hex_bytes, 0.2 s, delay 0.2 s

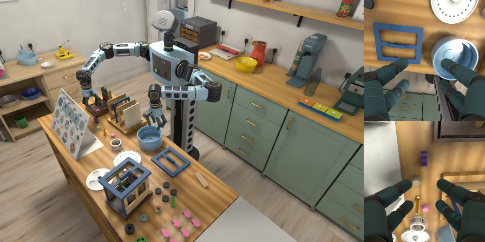R -576 937 1286, 10 99 -9, 70 -1 72, 35, tips 19 -25 131, 19 25 131, -19 25 131, -19 -25 131. L -116 848 995, 0 100 0, -78 -1 62, 46, tips 19 31 131, 19 -31 131, -19 -31 131, -19 31 131. Base. Camera 1100, 2 63 77, 100 -4 0

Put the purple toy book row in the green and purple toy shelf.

81B8059138097FD80BB118008008008008008008008008008008008008F95E098D80B80455D93C800800800800800800800800800800800800800800800
